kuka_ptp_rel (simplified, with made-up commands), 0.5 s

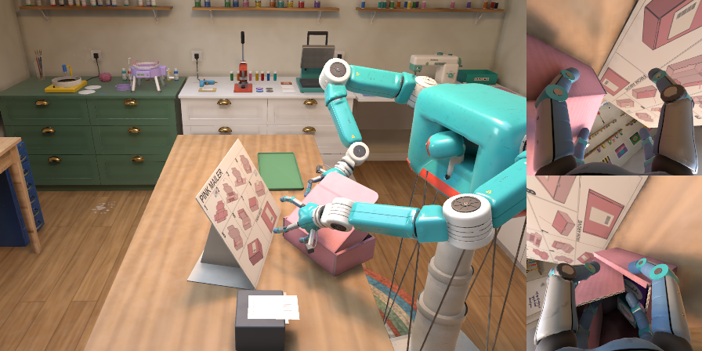R joints 99 40 -125 123 6 -60 -3, 484 -112 98, 76 28 -59, -63 55 -55, 55, tips 0 -35 123, 34 0 123, 0 34 123, -34 0 123. L joints 69 33 -76 71 117 -22 -125, 596 -10 108, 33 -80 -50, 88 45 -14, 118, tips 0 66 123, 67 0 123, 0 -66 123, -66 0 123. Torso joints 500. Base. Camera 965 1016 773, -24 -87 -43, -97 26 1

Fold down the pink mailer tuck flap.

R: PTP_REL {A1 4.85, A2 11.35, A3 -4.34, A4 4.36, A5 -10.39, A6 17.53, A7 -6.84}
R: GRIP(55.9)
L: GRIP(118.1)
L: SET_index({index_x -1.1, index_y 0.0, index_z 0.6})
